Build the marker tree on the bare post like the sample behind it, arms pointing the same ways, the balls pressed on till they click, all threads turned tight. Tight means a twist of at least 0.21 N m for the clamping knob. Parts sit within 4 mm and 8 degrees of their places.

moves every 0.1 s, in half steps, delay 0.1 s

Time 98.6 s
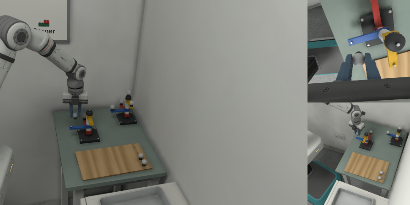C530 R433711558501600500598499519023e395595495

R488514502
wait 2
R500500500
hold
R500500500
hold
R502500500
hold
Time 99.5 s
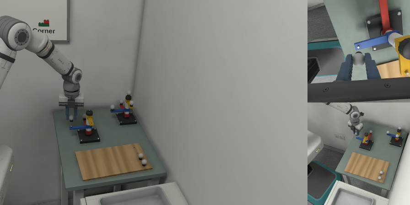C530 R430714559500600500598500519023e395596497

hold
hold
R499516504
R497530506
R499534506
R498524502502500500500
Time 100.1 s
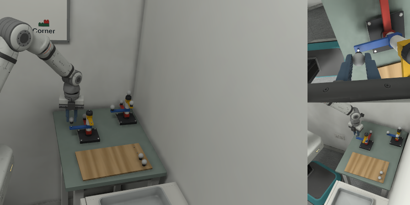C530 R430718560500600500598500519023e396597499

R500520500
R500518500
R500516502
R500512500
R500512500
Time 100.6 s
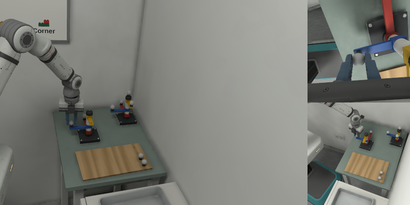C530 R430723560500600501598500519023e397599501

hold
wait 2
R500512500
R500520500
R500528500
R500534500
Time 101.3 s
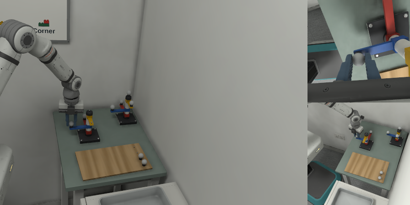C530 R430724560501600501598499519023e397600502

R502534500
hold
hold
hold
R502516500
R502508500
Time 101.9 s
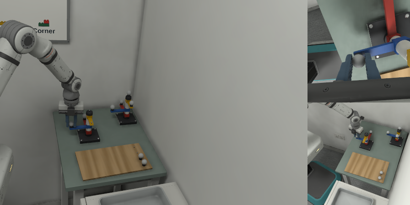C530 R430725560501600502598499519023e398600503

R502502500
R502496500
hold
hold
R502496500500500500513
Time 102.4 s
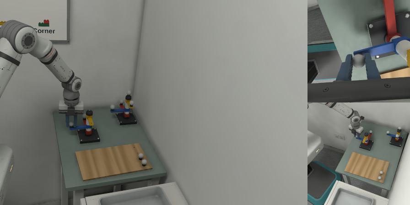C530 R430725560500600501598499519023e398600503

hold
hold
hold
hold
hold
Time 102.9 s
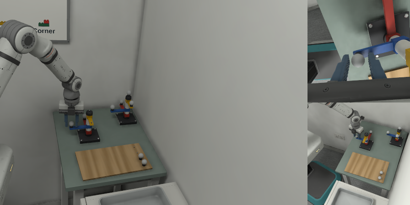C530 R430725560500600501598499519036e398600502

R500474500
R502446500
R512426496
R529426490
R558438482
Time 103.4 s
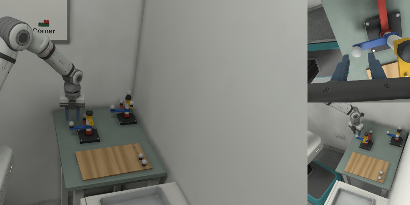C530 R432714559500600501598499519036e395596498

R585454475
R611476469
R625494466498500500500
R630510463
R628520463
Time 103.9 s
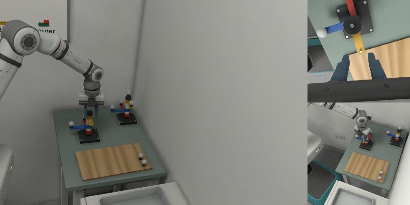C530 R457706552500600501598500519036e404597493

R626528463
R626534463
R626538463
R624542464
R621544466
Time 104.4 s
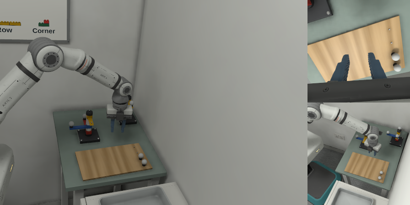C530 R490714542500600500598500519036e423609493

R613546467
R597542471
R578538478
R555530485
R533522492
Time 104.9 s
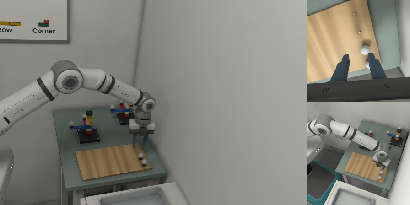C530 R515724535500600500598500519036e441626492

R516510496
R504504499
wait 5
R500498500
hold
hold
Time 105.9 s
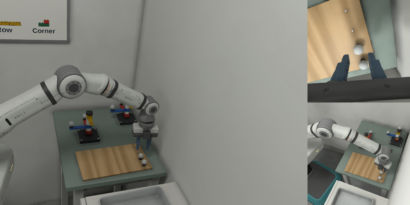C530 R518727534500600500598500519036e444631492

hold
R498520500
R496542501
R498552500
R498546500
R500534500
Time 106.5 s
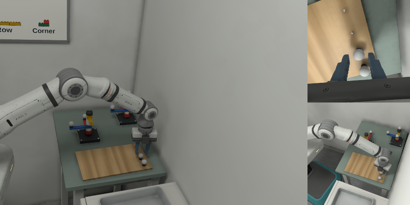C530 R518734534500600500598500519036e445634493

R498526500
R500514500
hold
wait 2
R500500500500500500464
hold
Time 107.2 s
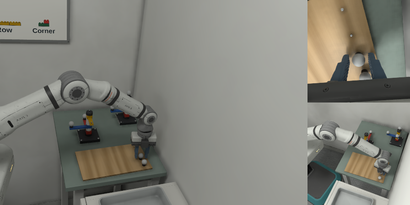C530 R518739534500600500598500519036e446637493

hold
hold
hold
hold
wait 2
R498476500
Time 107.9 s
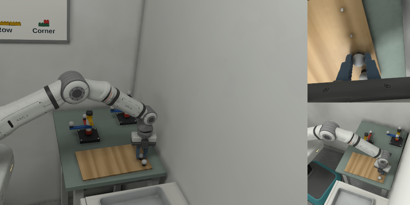C530 R518739534500600500598500519023e446637493

R494450501
R475424507
R451416512
R426414522
R409420526
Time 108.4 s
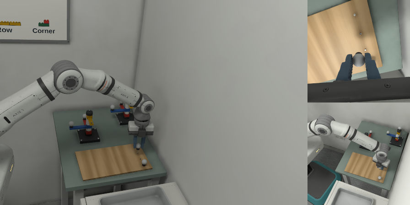C530 R511724536501600500598499519023e441627492

R395430530
R389438533
R385446533
R384452535
R383458533
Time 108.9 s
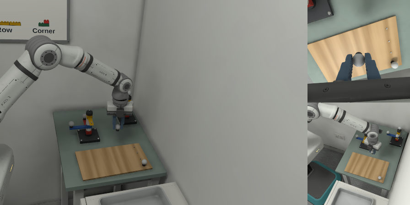C530 R484707544501600500598499519023e422607492

R389464533
R403474527
R420482524
R442492518
R461498511
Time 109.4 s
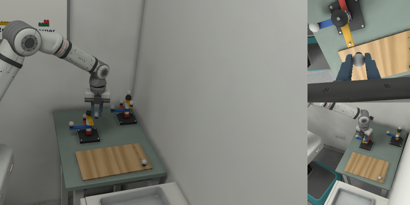C530 R459700552501600500598499519023e405597491

R480502505
hold
hold
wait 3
R502500500
hold
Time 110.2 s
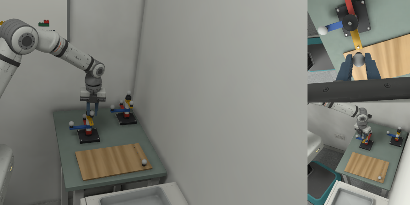C530 R455700552500600500598500519023e403595491

hold
hold
R499516504
R497530508
R497534508
R499524504502500500500
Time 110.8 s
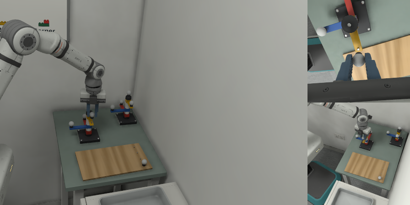C530 R455704553500600500598500519023e404597493

R498520500
R500518500
R500516500
R500514498
hold
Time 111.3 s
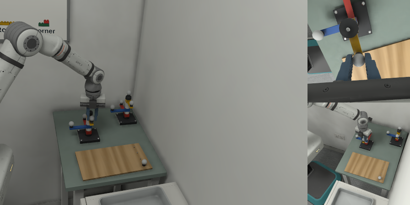C530 R455708554500600501598500519023e405598494

hold
hold
R500512500
R500520500
R500528500
R500534500
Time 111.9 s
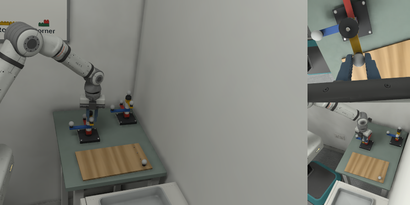C530 R455710554501600501598499519023e405599495

R500534500
hold
hold
hold
R500518500
R500508500
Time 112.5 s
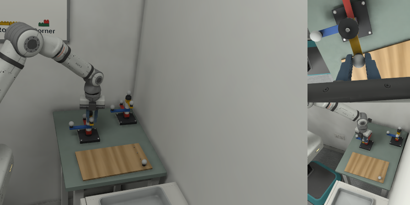C530 R455711554501600502598499519023e406599495

R500502500
R500496500
hold
hold
R500496500500500500513
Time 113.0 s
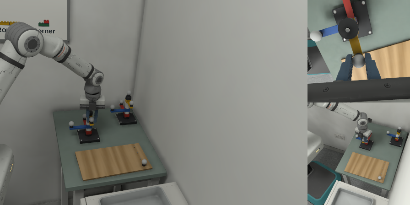C530 R455711554501600501598499519023e405599495

hold
hold
hold
hold
hold
hold
